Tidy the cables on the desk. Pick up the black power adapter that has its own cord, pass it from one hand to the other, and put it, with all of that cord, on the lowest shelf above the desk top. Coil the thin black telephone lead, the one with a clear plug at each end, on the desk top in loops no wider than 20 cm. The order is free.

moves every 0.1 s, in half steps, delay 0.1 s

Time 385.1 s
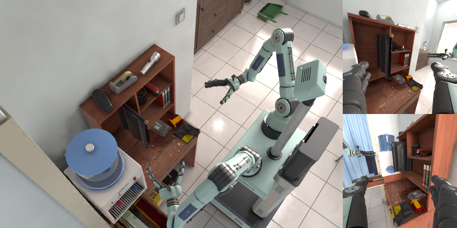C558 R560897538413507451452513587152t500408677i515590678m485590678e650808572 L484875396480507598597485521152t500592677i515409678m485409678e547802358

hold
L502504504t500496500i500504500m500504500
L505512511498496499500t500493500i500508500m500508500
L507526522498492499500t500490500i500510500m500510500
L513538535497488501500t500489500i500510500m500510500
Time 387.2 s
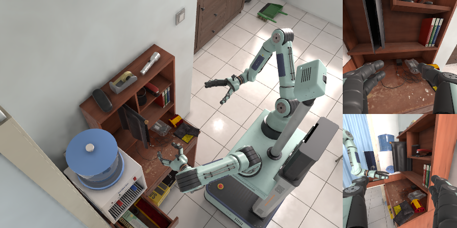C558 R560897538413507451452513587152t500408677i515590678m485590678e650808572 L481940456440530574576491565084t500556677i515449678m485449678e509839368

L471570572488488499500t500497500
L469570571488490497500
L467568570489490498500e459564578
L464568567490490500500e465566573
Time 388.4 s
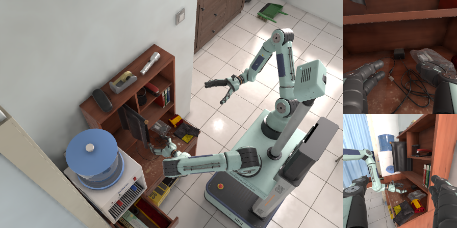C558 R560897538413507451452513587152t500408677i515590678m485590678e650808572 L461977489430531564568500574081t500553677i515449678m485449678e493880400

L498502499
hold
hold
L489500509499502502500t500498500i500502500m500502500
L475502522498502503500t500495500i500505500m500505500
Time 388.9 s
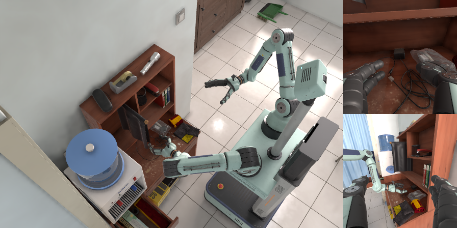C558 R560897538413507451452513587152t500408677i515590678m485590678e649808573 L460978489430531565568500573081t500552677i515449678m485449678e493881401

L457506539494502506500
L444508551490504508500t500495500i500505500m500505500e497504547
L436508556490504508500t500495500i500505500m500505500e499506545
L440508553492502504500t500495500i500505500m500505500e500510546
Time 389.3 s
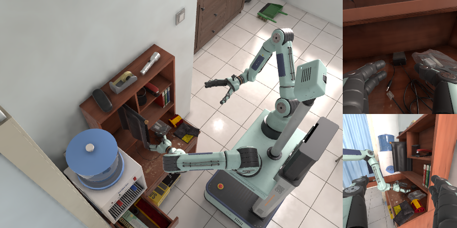C558 R560897538413507451452513587152t500408677i515590678m485590678e650808572 L449980499430531565570508571069t500547677i515455678m485455678e492882409

L449506547496500502500t500495500i500505500m500505500e501512537
L459508540t500495500i500505500m500505500e502514533
L469512528t500495500i500505500m500505500
L479510517t500495500i500505500m500505500
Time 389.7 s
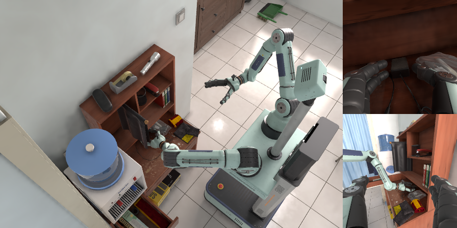C558 R560897538413507451452513587152t500408677i515590678m485590678e650808572 L440981508430531564570510571058t500541677i515460678m485460678e493884416

L489508509t500495500i500505500m500505500
L495506504t500495500i500505500m500505500
Lt500495500i500505500m500505500
Lt500494500i500505500m500505500
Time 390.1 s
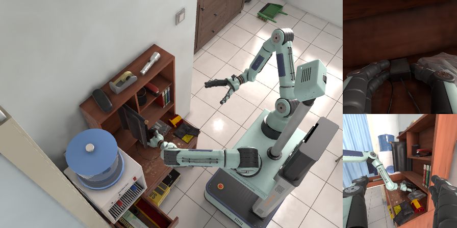C558 R560897538413507451452513587152t500408677i515590678m485590678e650808572 L438983509430531564570510571047t500535677i515466678m485465678e493886418

Lt500499500i500505500m500506500
Li500501500m500506500
Lt500494499i500504499m500504499
Lt500484496i500511497m500510497
Lt500475492i500518495m500517495
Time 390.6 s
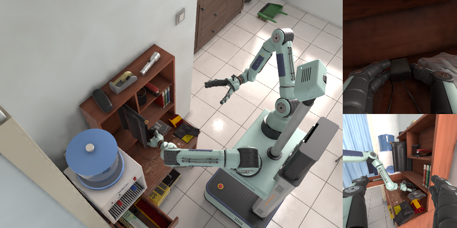C558 R560897538413507451452513587152t500408677i515590678m485590678e650808572 L438983509430531564569510571044t500534677i515468678m485469679e493886418

Lt500473490i500520494m500520494
Li500520494
R498500499502500501500t500503500i500497500m500497500 L501500498
R495498497505500503500t500507500i500493500m500493500 L504496498
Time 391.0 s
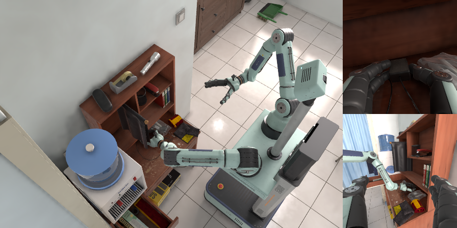C558 R560897538413507451452513587152t500408677i515590678m485590678e650808572 L438983509430531564569510571040t500531676i515469678m485468678e493886418

R488496492508498506500t500510500i500490500m500490500 L509490494
R480496487514496512500t500511500i500490500m500490500 L515482488500502500500
R472494484520496516500t500509500i500490500m500490500 L525474481
R466494482524496518500t500508500i500490500m500490500 L538466475500504500500e496466473
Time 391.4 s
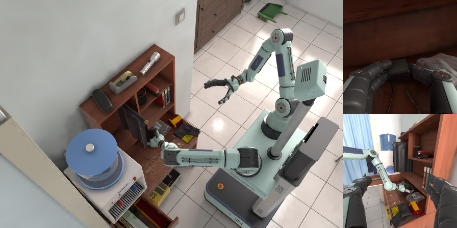C558 R557897536414505450450503586136t500420677i515578679m485578679e647810573 L441980507430531565570510571039t500531676i515471677m485468678e492881416

R462492477527496521500t500506499i500490499m500490499 L550458469e497462464
R461492476528496523500t500506499i500490499m500490499 L557456462502506501500e499458458
R461492479528496523500t500506500i500489500m500489500 L563454460502508501500e501456460
R463494480529496522500t500507500i500489500m500489500 L567454458500510500500e504458452
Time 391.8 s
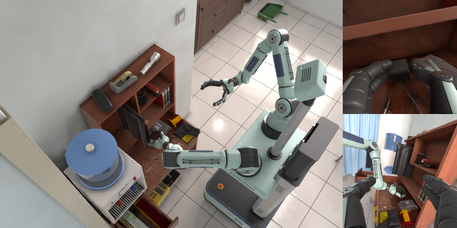C558 R549895531415502448449477583115t500428676i515566678m485566678e642813574 L452972500432531567572510568039t500531676i515471677m485468678e492872407

R462490477529494522500t500508500i500488500m500488500 L565446462500510500500
R461492476527496521500t500508500i500488500m500488500 L558440464502514501500
R460494478527496521500t500509500i500488500m500488500 L550434473502518501500
R462492477529496522500t500509500i500489500m500489500 L542426478500522500500
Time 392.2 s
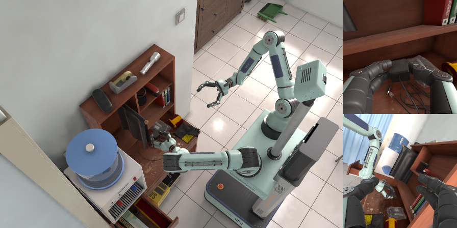C558 R540894526417500445451453574093t500437677i515552678m485552678e637815574 L465960492438531572578510562039t500531676i515471677m485468678e494859398

R462490477528496523500t500509500i500495500m500495500 L537418481500524500500e526410455
R462492477529496522500t500509500i500496500m500496500 L533412484500526500500e533408455
R461492479529494522500t500509500 L531410487502528501500e538406458
R461492479527494521500t500502500i500497500m500497500 L528410490502528501500e544406464
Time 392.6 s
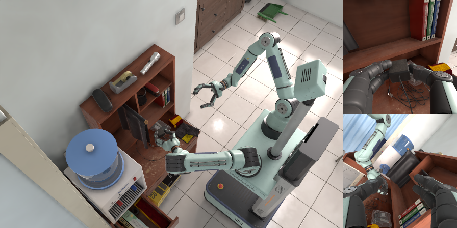C558 R532891521419498441459431559074t500448677i515545678m485545678e631817573 L473942488452531582587510548039t500531676i515471677m485468678e500840390

R461492479527496521500t500512499i500489499m500489499 L529410493500528500500e550410469
R461490476528496523500t500502500i500499500m500499500 L528408495500530500500
R462492477528496523500t500503500i500499500m500499500 L525408495500530500500
R461492479529496522500t500499500i500505500m500505500 L524408500500528500500
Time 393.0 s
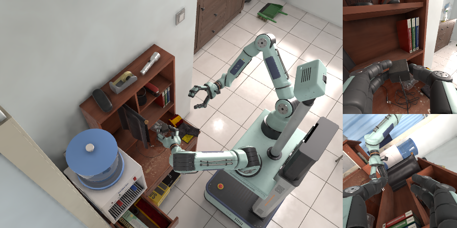C558 R523890516422497437470414542061t500456676i515539678m485539678e625819572 L480923487469531590595510529039t500531676i515471677m485468678e512820384

R461492479529496522500 L523408501500528500500
R461492479529496522500 L522406503502530501500
R464494478525496520500i500501500m500501500e486514503 L519414503500528500500
R467494480522496517500e509536530 L518426502501524498500
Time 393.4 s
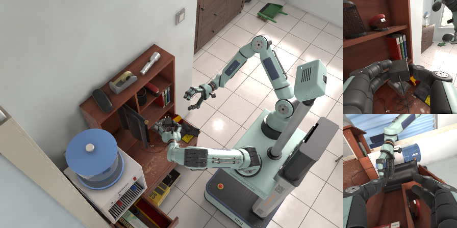C558 R515888511425498434484404522065t500455676i515543678m485543678e621820571 L486904487488531594599511509039t500531676i515471677m485468678e524806384

R472494484520496516500e526562554 L515432503501520498500
R475492488519498515500e530572559 L514438505502518501500
R476492489519498515500e522570549 L514442505502518501500
R480494491517498511500e513550531 L511454502502516501500
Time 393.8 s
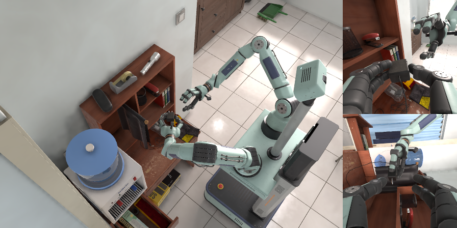C558 R509887508427499432495400507065t500455676i515543678m485543678e625834581 L489890488501531595599510495039t500531676i515471677m485468678e531799385

R487496494510498507500e504530515 L507468500501510498500
R492498497505500503500e503514507 L504482501501506498500
R498500499
hold
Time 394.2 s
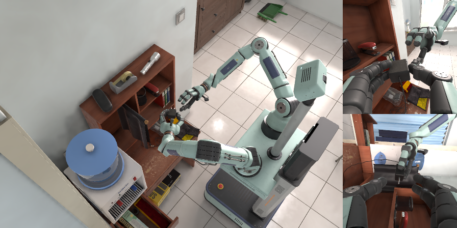C558 R506887507427500431500400500065t500455676i515543678m485543678e626838583 L491884488508531595599510488039t500531676i515471677m485468678e533797385

hold
hold
hold
hold
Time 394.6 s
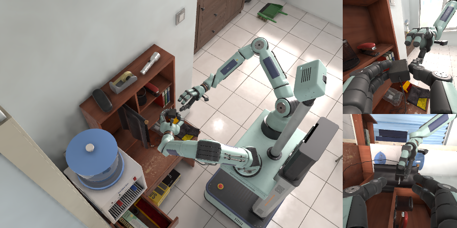C558 R506886507427500431500400500065t500455676i515543678m485543678e626838583 L491884488508531595599510488039t500531676i515471677m485468678e533797385

hold
hold
R491500489t500502500i500499500m500499500
R478500475t500505500i500495500m500495500e482526502
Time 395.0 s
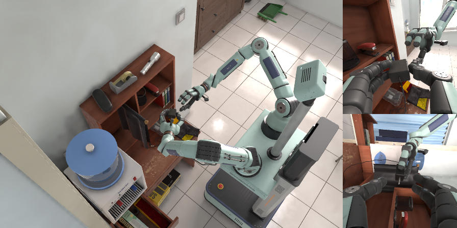C558 R506886506427500431500400500065t500455676i515543678m485543678e625839583 L491884488508531595599510488039t500531676i515471677m485468678e533797385

R464500464499500502500e472546505
R459500460t500505500e468556505
R459498460t500505500i500495500m500495500e467548499
R466500465t500505500e472536495
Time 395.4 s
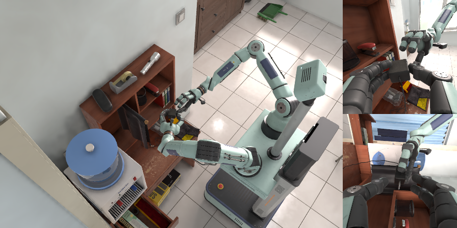C558 R499887498428499431500400501056t500460676i515539678m485539678e619849584 L491884488508531595599510488039t500531676i515471677m485468678e533797385

R475500476t500505500i500495500m500495500e479526495
R486500485t500505500i500495500m500495500e488516497
R492498494t500505500e494508498
Rt500505500i500496500m500496500e497506501
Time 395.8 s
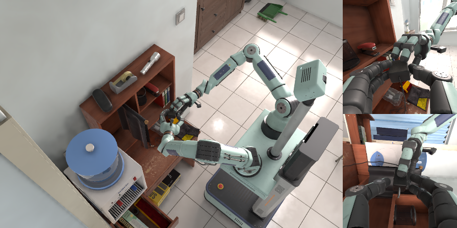C558 R494887494427499431500400500044t500466676i515533678m485533678e615852583 L491884488508531595599510488039t500531676i515471677m485468678e533797385

Rt500505500i500496500m500496500
R502500501t500505500i500496500m500496500
Rt500505500i500496500m500496500
Rt500505500i500496500m500496500
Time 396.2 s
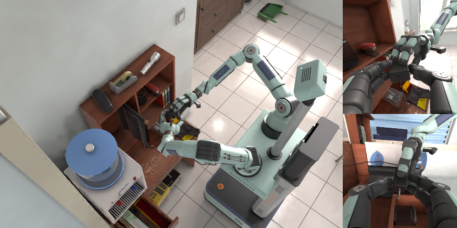C558 R494886494427499431500400500034t500472676i515529678m485529678e615853583 L491884488508531595599510488039t500531676i515471677m485468678e533797385

Rt500499500i500496500m500496500
Ri500500501m500496500
Ri500501500m500496500
Rm500496500 Lt500487497i500509498m500511498
Rt500506498i500495498m500497499 Lt500499500i500501500m500501500
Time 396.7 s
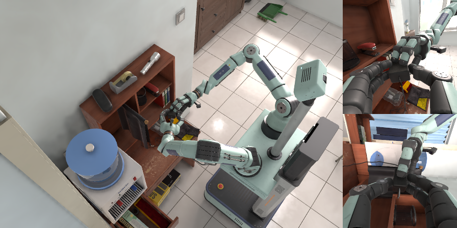C558 R494886494427499431500400500032t500471677i515527678m485524678e615853583 L491884488508531595599510488039t500531676i515471677m485468678e533797385

Rt500517494i500486496m500489496 Lt500501500i500499500m500499500
Rt500527489i500479493m500482493
Rt500528488i500479493m500479492 Lt500500499i500498500m500499500
Lt500501500i500498500
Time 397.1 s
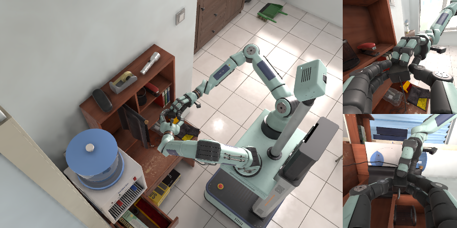C558 R494886494427499431500400500027t500474676i515524677m485523677e615853583 L491884488508531595599510488043t500533676i515470678m485466679e533797385

Ri500479493 Lt500504500i500494500m500495500
Lt500508500i500491500m500494499
Lt500507500i500492500m500496499
Lt500504500i500496500
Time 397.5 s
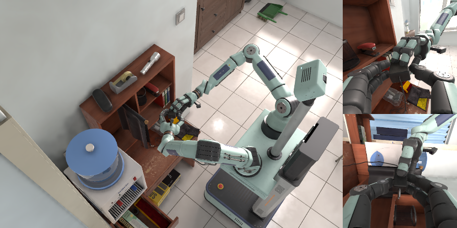C558 R494886494427500431500400500027t500474675i515524677m485523677e615853583 L491884488508531595599510488053t500538676i515464678m485462679e533797385

hold
hold
L499500497
L499502494
L499504487
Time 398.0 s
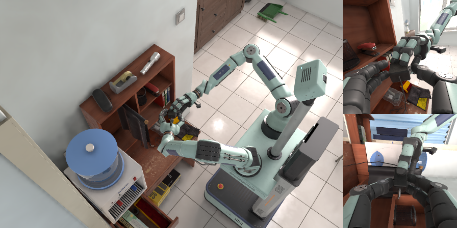C558 R494886494427499431500400500027t500474675i515524677m485523677e615853583 L491884487508531595599510488057t500540676i515461678m485461678e533797385

Re502510504 L498508477
R500492500e506514506 L499522466
R500480500e509514508 L498540457
R501462498e513508509 L496560459500498500500
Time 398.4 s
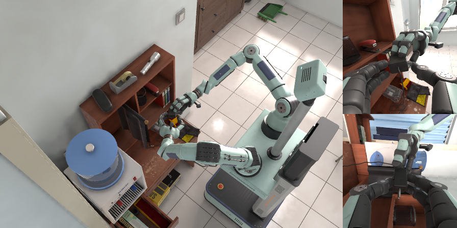C558 R494885494427499431500400500027t500474675i515524677m485523677e616855584 L490889481508531595599510488057t500540676i515461678m485461678e531799382

R500444500e514498507 L496580466501494498500
R500428500e515488506 L497594479502488497500
R500414500e516472501 L496602488502484497500
R500410500e513454495 L496608495503480495500
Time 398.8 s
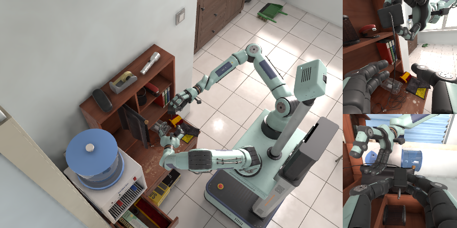C558 R494870494427500431500400500027t500474675i515524677m485523677e620852585 L489908475501529596600508496057t500540676i515461678m485461678e521811378

R500408500e513430485 L498610499503476495500
R500408500e513418477 L497610501502474494500
R501410498e515418474 L496610502502474494500
R501416498 L498602503502476494500
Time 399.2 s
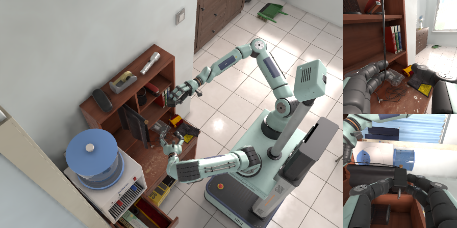C558 R494851494427500431500400500027t500474675i515524677m485523677e623836581 L488932476486527595599504514057t500540676i515461678m485461678e509833373

R499428502 L499590502502478494500
R500444500 L497568501502484497500
R502462501 L499544502501488498500
R500478500 L499524502
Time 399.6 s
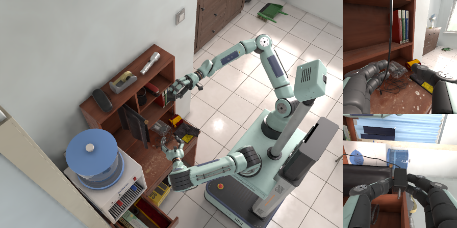C558 R494839493427500431500400500027t500474675i515524677m485523677e625824576 L487947476475525594597500526057t500540676i515461678m485461678e503850370

L500510500
hold
R502500501
hold
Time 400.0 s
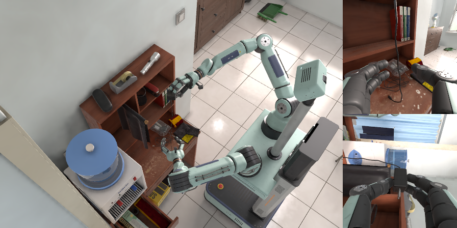C558 R494838494427500431500400500027t500474675i515524677m485523677e625824575 L487948476474525593596500527057t500540676i515461678m485461678e503851370

hold
hold
hold
hold
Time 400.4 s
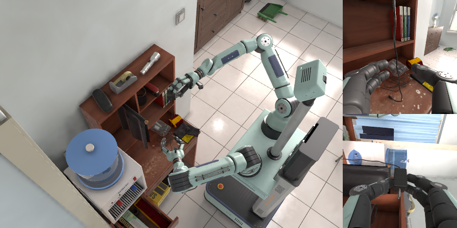C558 R494838494427500431500400500027t500474675i515524677m485523677e625824576 L487948476474526593596500527057t500540676i515461678m485461678e503851370

hold
hold
hold
hold
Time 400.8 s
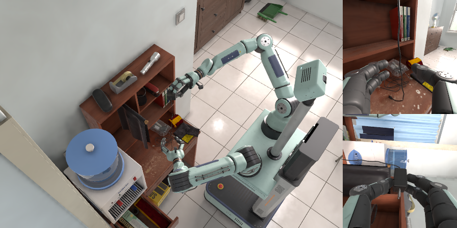C558 R494838494427500431500400500027t500474675i515524677m485523677e625824576 L487948476474526593596500527057t500540676i515461678m485461678e503851370

hold
hold
hold
Rt500526490i500479492m500479492
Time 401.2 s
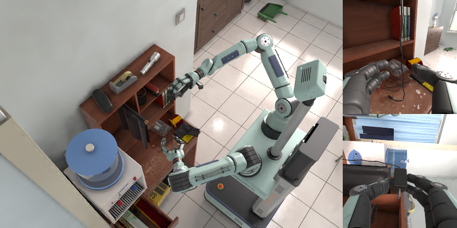C558 R494838494427500431500400500027t500474675i515524677m485523677e625824576 L487948476474526593596500527057t500540676i515461678m485461678e503851370

hold
hold
hold
hold
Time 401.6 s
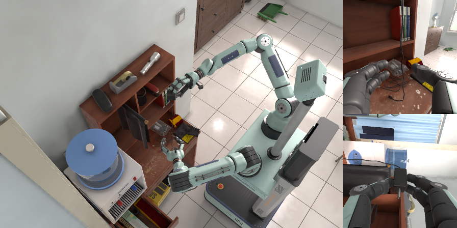C558 R494838494427500431500400500027t500474676i515524677m485523677e625824576 L487948476474526593596500527057t500540676i515461678m485461678e503851370

hold
hold
hold
hold
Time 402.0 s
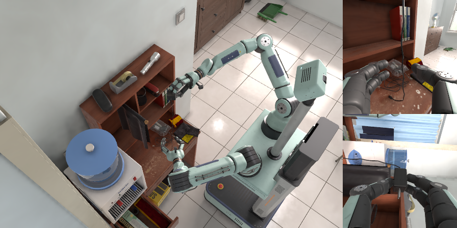C558 R494838494427500431500400500027t500474676i515524677m485523677e625824576 L487948476474526593596500527057t500540676i515461678m485461678e503851370

L502500497m500501500
L504500493t500496500i500504500m500504500
L508502491m500505500
L511504488t500496500i500504500m500505500
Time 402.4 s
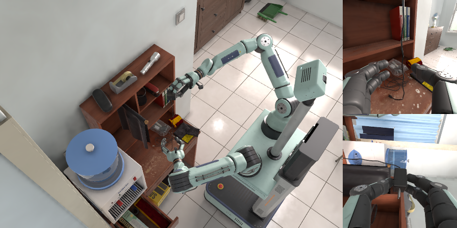C558 R494838494427500431500400500027t500474676i515524677m485523677e625824576 L488948475474526593596501527052t500538676i515463678m485464678e504851370

L512504486t500496500i500504500m500505500
L510504485t500496500i500504500m500505500
L507502490t500496500i500504500m500505500e505506489
Lt500496500i500504500m500505500e504504491
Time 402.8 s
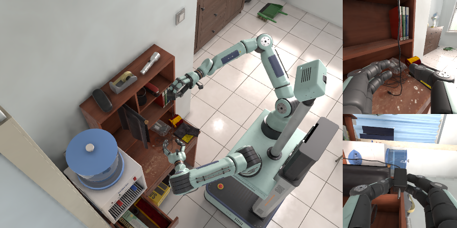C558 R494838494427500431500400500027t500474676i515524677m485523677e625824576 L490949472474526593596501527042t500534676i515468678m485470678e504852367

Lt500496500i500504500m500505500
L500500500t500496500i500504500m500505500
Lt500496500i500504500m500505500
Lt500496500i500504500m500505500
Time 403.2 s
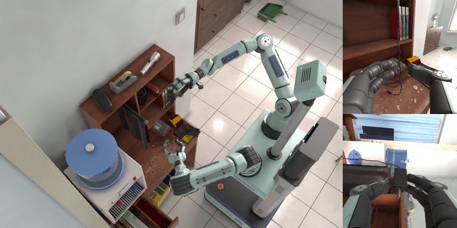C558 R494838494427500431500400500027t500474676i515524677m485523677e625824576 L490949472474526593596500527033t500529676i515472678m485475678e505852367

Lt500496500i500504500m500505500
Lt500496500i500504500m500505500
Lt500496500i500504500m500505500
Lt500496500i500504500m500505500
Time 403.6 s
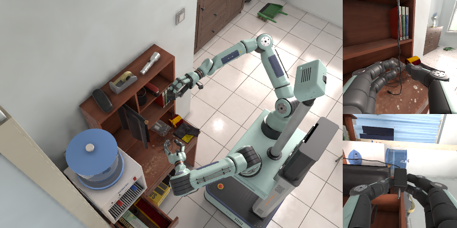C558 R494838494427500431500400500027t500474676i515524677m485523677e625824576 L490949472474526593596500527023t500524676i515477678m485481678e505852367

Lt500496500i500504500m500505500
Lt500496500i500504500m500505500
Lt500496500i500504500m500505500
Lt500496501i500504501m500505500
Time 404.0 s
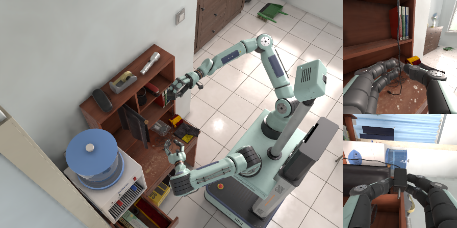C558 R494838494427500431500400500027t500474676i515524677m485523677e625824576 L490949472474526593596500527013t500519676i515481678m485486678e505852367

Lt500496501i500504501m500505500
Lt500496500i500504500m500505500
Lt500494500i500506500m500505500
Lt500494500i500506500m500505500
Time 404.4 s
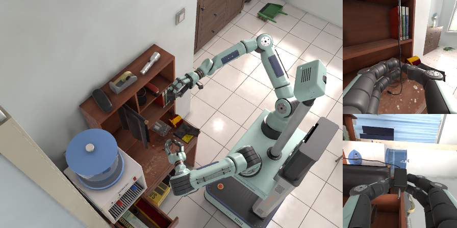C558 R494838494427500431500400500027t500474676i515524677m485523677e625824576 L490949472474526593596500527003t500515677i515486678m485492678e505852367

Lt500495500i500505500m500506500
Lt500494500i500506500
Lt500494499i500506499
Lt500493499i500506499
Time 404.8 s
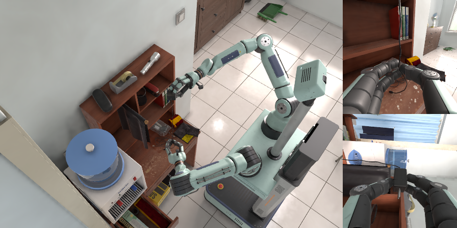C558 R494838494427500431500400500027t500474676i515524677m485523677e625824576 L490949472474526593596500527000t500510678i515492679m485495679e505852367

Lt500494497i500504498m500506497
Lt500486493i500510496m500513494
Lt500478488i500516492m500519490
Lt500476486i500517491m500520489
